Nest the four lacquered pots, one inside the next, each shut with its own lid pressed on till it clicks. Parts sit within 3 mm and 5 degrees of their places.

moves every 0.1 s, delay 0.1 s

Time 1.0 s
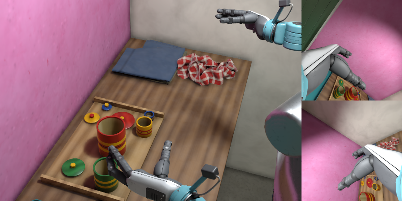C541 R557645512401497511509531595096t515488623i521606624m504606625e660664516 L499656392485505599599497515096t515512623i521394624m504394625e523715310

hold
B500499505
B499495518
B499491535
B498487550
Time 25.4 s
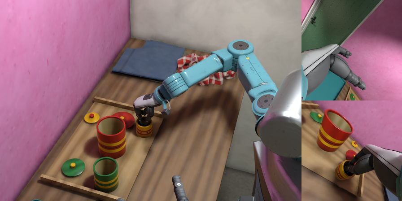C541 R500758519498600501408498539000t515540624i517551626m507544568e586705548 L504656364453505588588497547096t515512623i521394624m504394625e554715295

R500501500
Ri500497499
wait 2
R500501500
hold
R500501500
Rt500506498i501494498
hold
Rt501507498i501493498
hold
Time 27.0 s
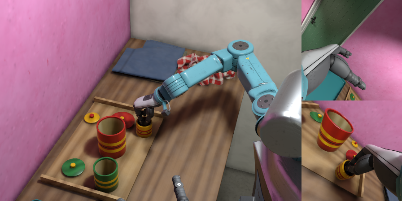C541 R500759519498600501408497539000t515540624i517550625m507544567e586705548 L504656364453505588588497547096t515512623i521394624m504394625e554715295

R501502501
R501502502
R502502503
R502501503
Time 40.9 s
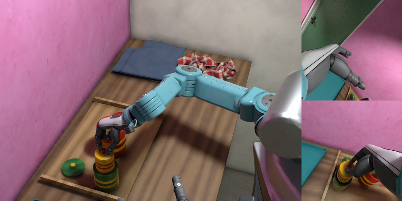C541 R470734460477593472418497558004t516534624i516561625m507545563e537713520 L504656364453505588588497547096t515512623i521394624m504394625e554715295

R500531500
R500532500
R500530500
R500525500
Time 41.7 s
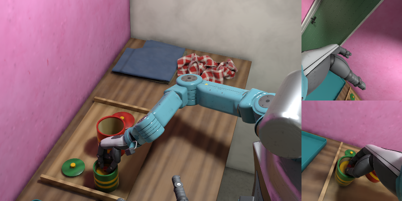C541 R470754460477593472418497558004t517534624i516561625m507545563e540722521 L504656364453505588588497547096t515512623i521394624m504394625e554715295

hold
hold
R500503500t501506498i500494498
Rt499500500i500499500
Rt500499500i500501500
Rt500498500i500502500
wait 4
R500493500t499498501i500501500e499493501
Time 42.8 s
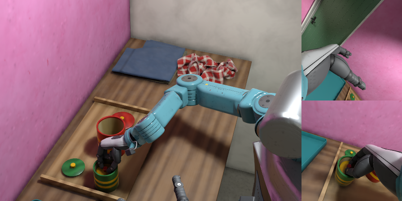C541 R470754460476593471418497558006t517533623i516563625m507545563e540722521 L504656364453505588588497547096t515512623i521394624m504394625e554715295

R500483500500499499500
R497472501501497500500t500499500
R493470503502495501500t500499500m500499505
R482476508503491501500t499499500i499500500m500498507
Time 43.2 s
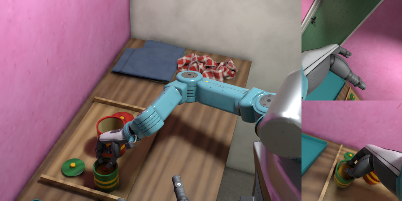C541 R469746460477593472417497555008t516531624i516564625m507545563e539719521 L504656364453505588588497547096t515512623i521394624m504394625e554715295

R472486513505487501500m499498507
R466497516508485500500t499499500m499500505
R465505516509485499500m500501504
R465511515510485497500m500500502
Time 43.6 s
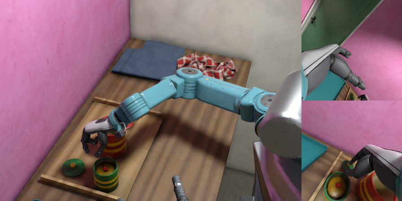C541 R458741466483596477408493538008t515530624i515564625m506543571e538715521 L504656364453505588588497547096t515512623i521394624m504394625e554715295

R467515515511486496500m500500502e488494486
R470519513512487496500
R473522511512488495500
R479524507511490495500
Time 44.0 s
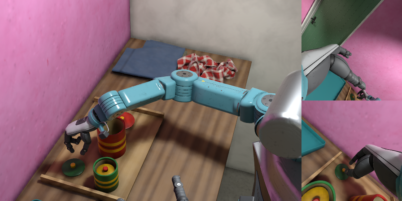C541 R443750473494599492401496516009t515530624i515564625m506543574e532713513 L504656364453505588588497547096t515512623i521394624m504394625e554715295

R486523505509493497500
R494516503506496498500
R498508501
hold
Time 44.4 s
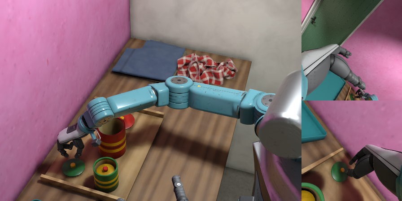C541 R440756475498600500400498508009t515530624i515564625m506543574e529714508 L504656364453505588588497547096t515512623i521394624m504394625e554715295

hold
hold
R500504500t500497500i500502500
R500508500
R500515499500500501500i500502500
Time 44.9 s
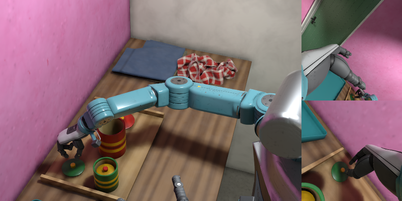C541 R440758475498600500400498508010t515528624i515565625m506543574e529715508 L504656364453505588588497547096t515512623i521394624m504394625e554715295

R499520499
R499522500
R499518500
R500512500
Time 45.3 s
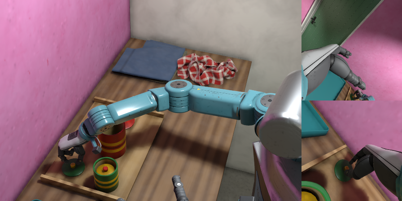C541 R439766475497600500400497508013t515527624i515566625m506543574e530719507 L504656364453505588588497547096t515512623i521394624m504394625e554715295

R500506500
hold
hold
Rt500502500i500498500
Rt500504500i500496500
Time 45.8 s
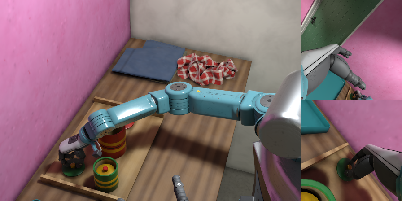C541 R439768475497600500400497508013t515527624i515566625m506543574e530720507 L504656364453505588588497547096t515512623i521394624m504394625e554715295

Ri500496500
Rt500504500i500496500
Rt500504500i500495500
Ri500495500
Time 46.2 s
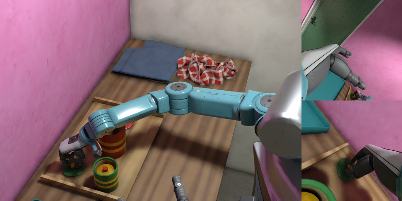C541 R439768475497600500400497508007t515530624i515562625m506543574e530720507 L504656364453505588588497547096t515512623i521394624m504394625e554715295

Rt500504500i500500499
Rt500503499i501495498
Rt501511497i502488496m500500498
Rt501518494i503480493m500500497
R500500500t502520493i504480492m500500497
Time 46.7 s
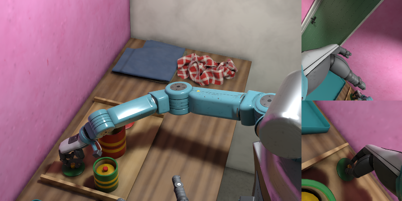C541 R439768475497600500400497508004t515532624i516560625m506543574e530720507 L504656364453505588588497547096t515512623i521394624m504394625e554715295

R500495500m500500497
R500487500m500500497
R502475499500499500500m500500497
R504465498500498500500t504513496i498487495m500500497e500482506
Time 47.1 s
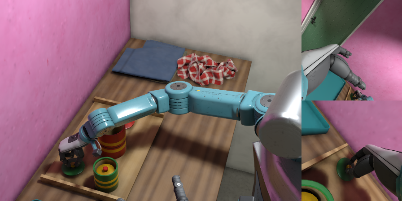C541 R439766475497600500400497508002t514533624i520558625m506543569e530719507 L504656364453505588588497547096t515512623i521394624m504394625e554715295

R509459496500498500500t504508498i497492498m500500497e501480508
R514458493500497500500t505508498m500500497e503481510
R521461489500496500500m500500497
R526465487500495500500t502510497i501490496m500501498
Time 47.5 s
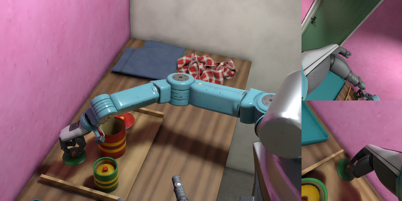C541 R444747472497600500400497504004t516532624i516559626m506543565e531710512 L504656364453505588588497547096t515512623i521394624m504394625e554715295

R532473484500494500500m500501498
R536481482500494499500t501512496i502488496m500501499
R539490481500493499500t501514495i502486495m500501499
R538498481500493499500t501516495i503484494
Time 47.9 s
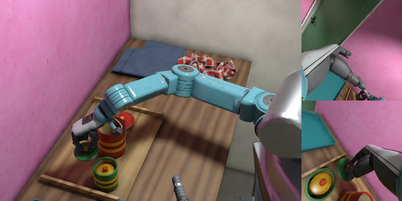C541 R456738466497600500400497497004t517533624i516559625m506545563e534708516 L504656364453505588588497547096t515512623i521394624m504394625e554715295

R531507485500494499500t501517494i503482493
R521512489499496499500t501519493i503480492
R510511494499497499500
R503506498
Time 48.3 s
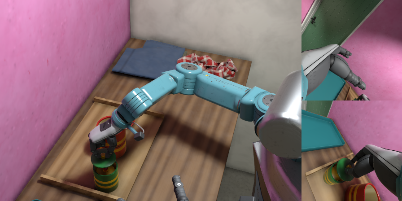C541 R470740459497600500401497488004t517533624i516559625m507545563e537710521 L504656364453505588588497547096t515512623i521394624m504394625e554715295

hold
Rt501513496i503486495
Rt500508498i502491497
hold
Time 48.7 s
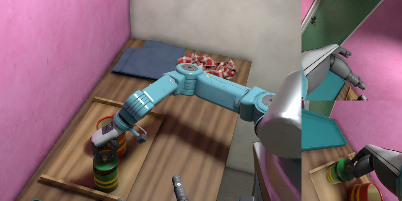C541 R470741459498600499401497487004t517533624i516559625m507545563e537710521 L504656364453505588588497547096t515512623i521394624m504394625e554715295

R500501500
R499508500i501492497e501500501
R498515500
R498514500
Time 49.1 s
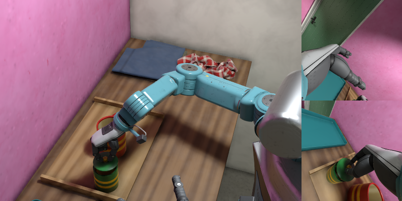C541 R470742459498600499401498487005t516532624i516559625m507545563e537710521 L504656364453505588588497547096t515512623i521394624m504394625e554715295

R499511500
R500510500
R501511500
R501515500t501510497i501491497
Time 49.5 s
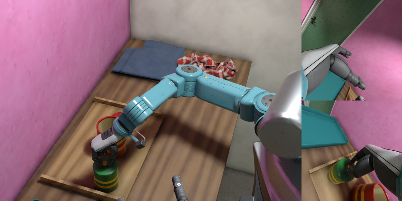C541 R469747459497600499401497487005t516532624i516559625m507545563e538712521 L504656364453505588588497547096t515512623i521394624m504394625e554715295

R501518501t501512496i501488496
R500519501t501513496i502485495
R500517501t501515495i503483494
R500512501t502517495i504481493
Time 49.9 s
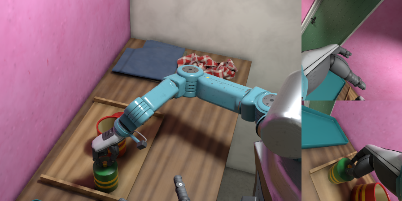C541 R470747459496600499401496487004t515533623i516559625m507545563e538713521 L505656364453505588588497547096t515512623i521394624m504394625e554715295

R499506501t502519494i504479492
R500499500i503480492
R500491500
R500486500t502519493
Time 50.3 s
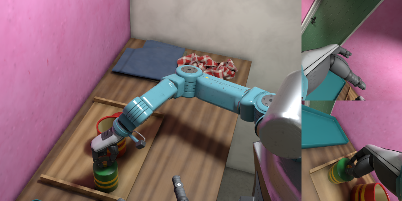C541 R470747459498600499401498487003t515533624i519557625m507545563e537712521 L504656364453505588588497547096t515512623i521394624m504394625e554715295

R500484500t502513495i500489495
R500490500t502512495i500489495
R499494500t500494503i497507503m500498512
R500497500t501498503i498504503
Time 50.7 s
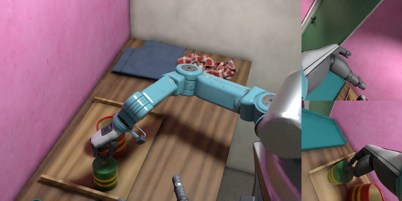C541 R469741459498600499401498487000t514540622i518550623m507545563e537710520 L504656364453505588588497547096t515512623i521394624m504394625e554715295

Rt501500502
Rt500504501i500498501
Rt500505500i500496500
Rt501508497i501492497m500500499
